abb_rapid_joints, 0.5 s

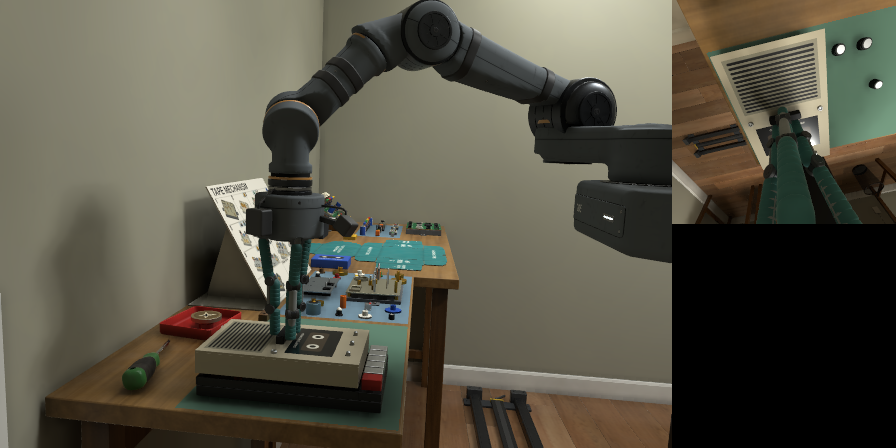R joints 52 -76 63 71 -14 54 -19, 581 67 88, 0 0 -100, 49 -87 0, 20. Torso joints 842. Base. Camera 399 845 350, 14 -98 -13, -99 -15 3
MoveAbsJ [52.1,-76.4,62.9,70.9,-14.4,53.7,-19.3], vmax, fine, tool0;
g_MoveTo 20.0;
Set_torso [842.4];
Set_base [0.0,0.0,0.0];

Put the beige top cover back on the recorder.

MoveAbsJ [52.2,-76.5,63.5,70.9,-14.2,53.0,-19.1], vmax, fine, tool0;
g_MoveTo 12.1;
Set_base [0.0,0.1,0.0];
